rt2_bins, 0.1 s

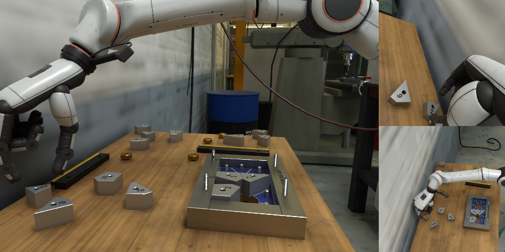R 860 186 68, 5 1 -100, 67 74 4, 28, tips 21 32 176, 21 101 179, 9 62 105, -14 57 94, -30 56 85. Base. Camera 520 618 243, 16 -97 -20, -99 -16 1

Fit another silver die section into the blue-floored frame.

0 128 127 124 128 128 128 206 128 128 128 128 128 128 128 128 128 128 128 128 128 128 128 128 128 128
